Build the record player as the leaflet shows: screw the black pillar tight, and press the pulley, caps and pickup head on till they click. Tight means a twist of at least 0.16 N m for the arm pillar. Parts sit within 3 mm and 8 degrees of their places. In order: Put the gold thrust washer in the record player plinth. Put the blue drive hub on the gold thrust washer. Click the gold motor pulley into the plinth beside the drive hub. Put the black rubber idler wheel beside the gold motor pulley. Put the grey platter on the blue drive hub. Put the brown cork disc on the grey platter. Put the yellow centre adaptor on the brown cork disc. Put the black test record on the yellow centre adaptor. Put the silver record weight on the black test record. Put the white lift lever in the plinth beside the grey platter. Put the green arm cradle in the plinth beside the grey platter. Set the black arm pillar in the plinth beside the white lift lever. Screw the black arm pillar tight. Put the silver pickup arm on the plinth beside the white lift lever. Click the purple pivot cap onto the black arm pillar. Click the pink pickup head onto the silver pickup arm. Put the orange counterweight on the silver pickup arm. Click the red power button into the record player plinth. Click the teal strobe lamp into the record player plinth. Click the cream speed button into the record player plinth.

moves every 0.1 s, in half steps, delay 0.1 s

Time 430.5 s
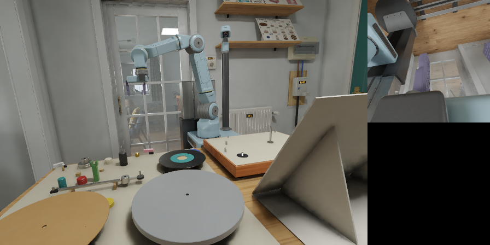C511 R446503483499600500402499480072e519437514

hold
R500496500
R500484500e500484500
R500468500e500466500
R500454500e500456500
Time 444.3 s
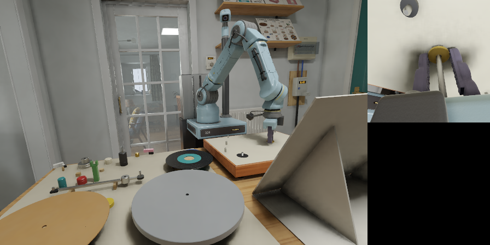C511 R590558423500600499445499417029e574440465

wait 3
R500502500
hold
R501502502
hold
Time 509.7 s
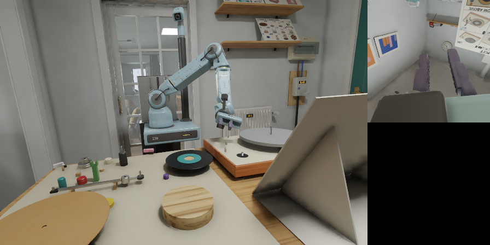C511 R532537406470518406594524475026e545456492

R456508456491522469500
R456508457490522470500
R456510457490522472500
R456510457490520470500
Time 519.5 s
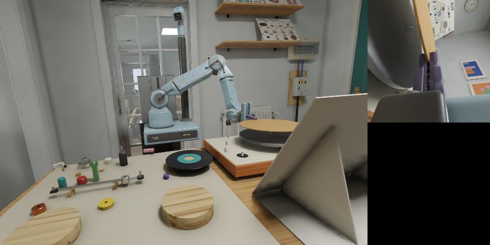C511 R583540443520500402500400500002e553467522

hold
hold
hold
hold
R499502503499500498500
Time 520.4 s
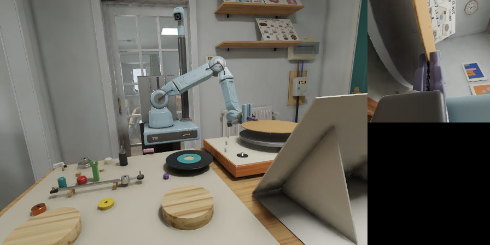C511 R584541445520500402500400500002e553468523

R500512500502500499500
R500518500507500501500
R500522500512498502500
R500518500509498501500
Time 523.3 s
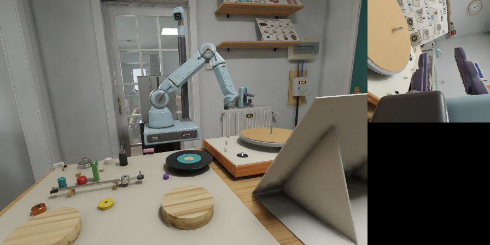C511 R582516454521507402500400493044e536443526

R500426500
R500444500
R500470500
hold
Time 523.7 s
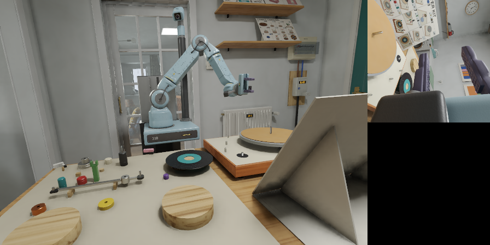C511 R581503454521506402500400493044e528435525

hold
hold
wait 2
R498500496500502500500
R495500489500504500500
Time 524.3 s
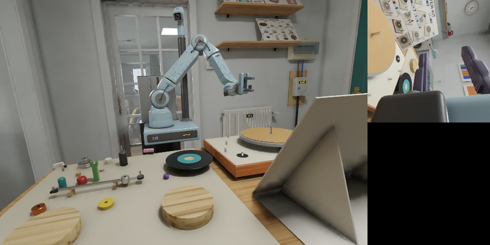C511 R581504454521506402500400494044e528436525

R495500483500508500500
R495500478501510497500
R493500473501512497500
R488498466503514497500
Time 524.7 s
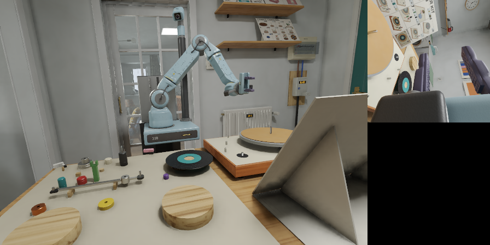C511 R580504450514507401499400493044e530437523

R487498462503514497500
R485500459502516495500e507504471
R482502456502520495500e508506466
R477500449504524494500e508506462
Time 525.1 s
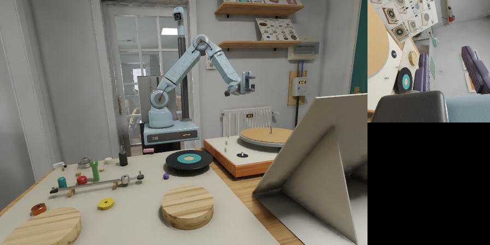C511 R578503442505508400495400492044e531437519

R475500445506524493500e507506460
R472502442506526493500e508506458
R467504440506528493500e509508453
R463504437506528493500e505508450
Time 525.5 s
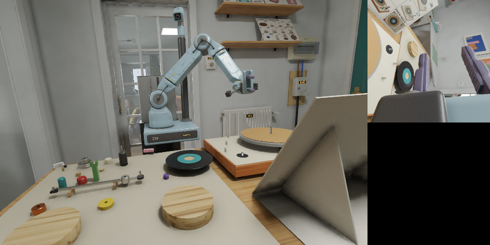C511 R572503431487512402489401490044e533439510

R461506436508530492500e502508447
R455506434509532490500e500508444
R453508433509532490500e500508442
R449508435509532490500e497510441
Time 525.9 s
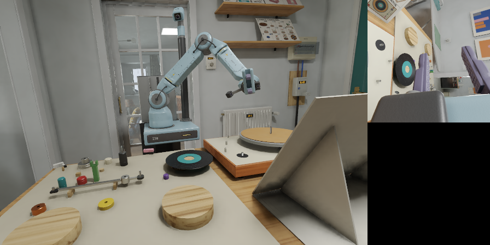C511 R562505415464520409479403488044e533441496

R446510433511534489500e494510438
R443512435512534486500e488510436
R440512438512534486500e484510435
R437512437514536486500e481512434
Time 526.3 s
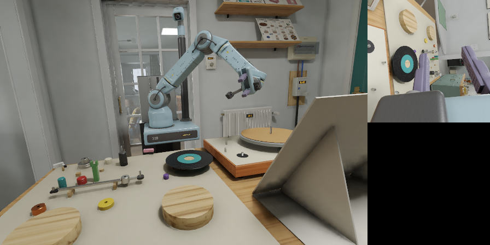C511 R550507401444531423467407487044e531443482

R435514438513536484500e478512431
R433516439512534482500e473510431
R431516442514534481500e467510431
R431514444513534479500
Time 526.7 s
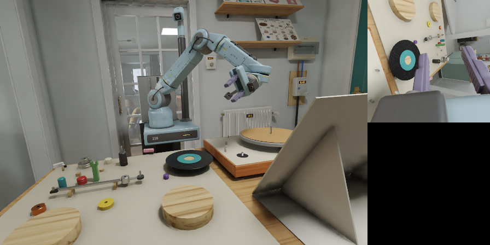C511 R538510389432543441454412488044e527445471

R429514445512534478500
R431514449512532478500
R431512453512530478500
R431512453512530476500
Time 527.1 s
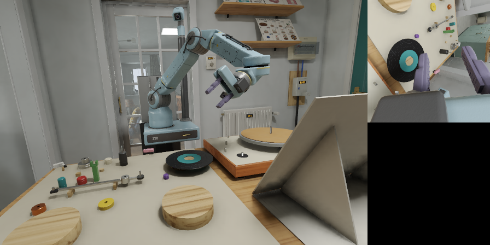C511 R522513377428559463438421494044e519448456

R429510454511528474500
R430508456511526474500
R430506457508526473500
R430504457506526472500
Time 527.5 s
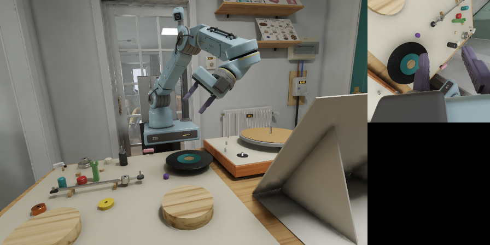C511 R505515366437576486423437504044e505451442

R432502461504522474500
R434500467504520474500
R434498467504520472500
R434496467502520473500
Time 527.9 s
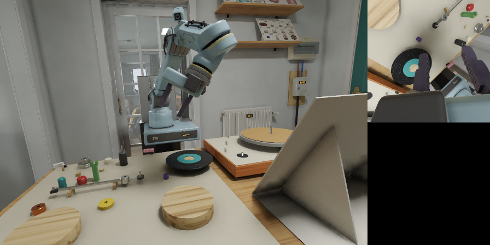C511 R491515358452588499413453516044e492453434

R435494469500518474500
R438494471499516477500
R439490473497514477500
R442490476497514477500
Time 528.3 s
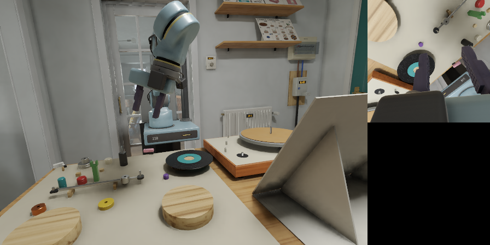C511 R477514351470595504409470528044e479455428

R447490481498512479500
R447490481497512482500
R452490483495510483500
R454488484496510484500
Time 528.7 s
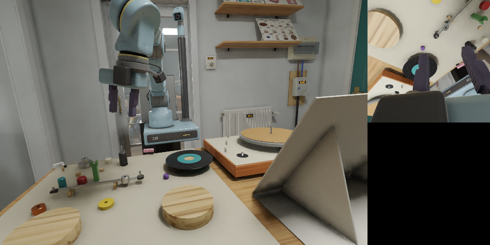C511 R465512347484599504408484536044e468457426

R458488487496508486500
R463490489495506489500
R468492491495504489500
R474492494496504491500
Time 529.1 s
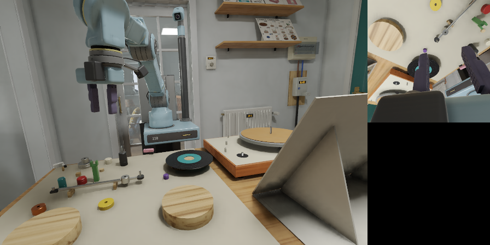C511 R456509345494600501409494542044e461458425

R476494495497504493500
R483494496498504494500
R490496498
R497500497
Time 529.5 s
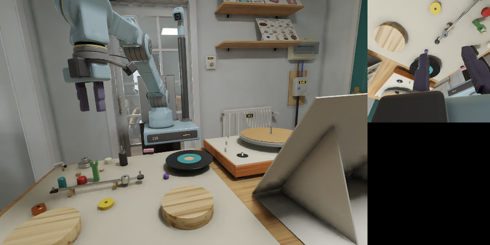C511 R452508344499600499410500544044e458458425

hold
hold
R499524503
R499550503499500498500
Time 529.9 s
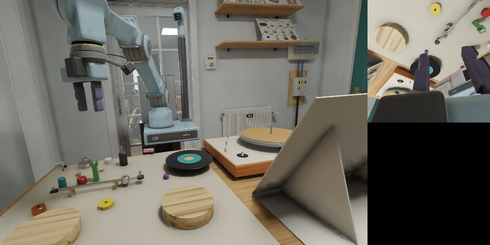C511 R452508343499600499410500544044e457459425

R500576500
R500590500
R500598500
R500598500
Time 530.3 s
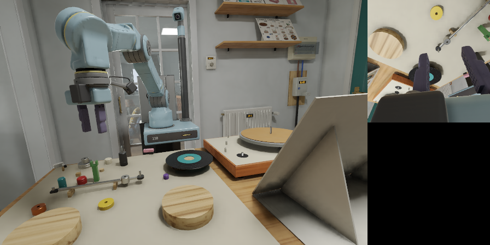C511 R452526343500600499410501544044e456462423

R500598500
R500598500
R500598500
R500592500
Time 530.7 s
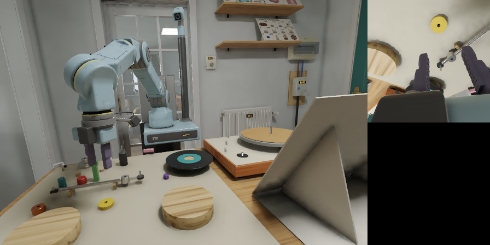C511 R452547343500600499410501544044e456470419

R499572498
R500552500
R500528500
hold
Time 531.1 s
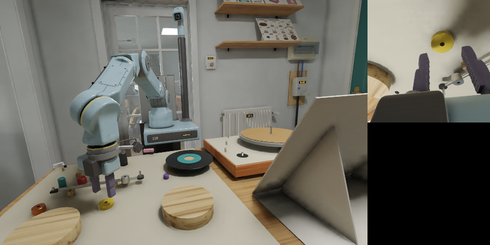C511 R452562343500600499410501544044e456476416

R500500500
hold
R500502500
R501510502
R501520502
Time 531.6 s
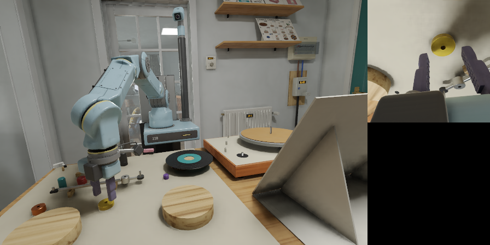C511 R452562343500600499410501544044e456477416

R500522500
R500520500
R498516501
R496514502
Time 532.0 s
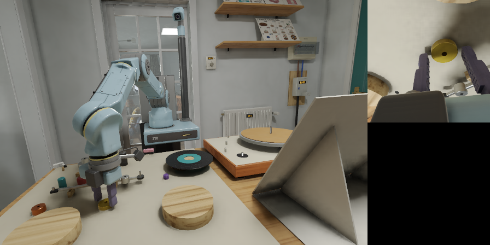C511 R452567343500600499410501544044e455479415

R496508502
hold
hold
R500500500500500500460
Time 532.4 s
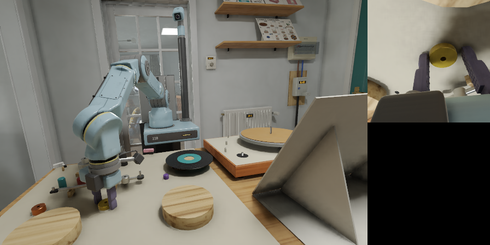C511 R451568343500600499410501544044e455479415

R500500500500500500460
R500500500500500500460
R500500500500500500490
R500500500500500500490
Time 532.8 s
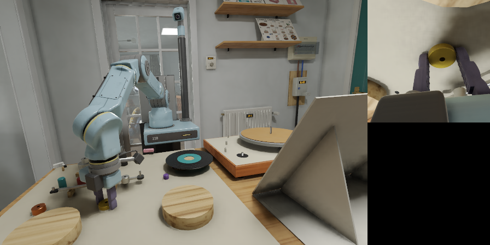C511 R451568343500600499410501544036e455480415

R500500500500500500490
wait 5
R500472500
R505448502
R528444515
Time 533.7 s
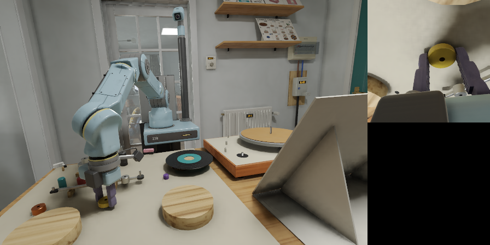C511 R451563343500600499410501544036e455476416

R555456529
R578470541e537442526
R589478548
R592484549
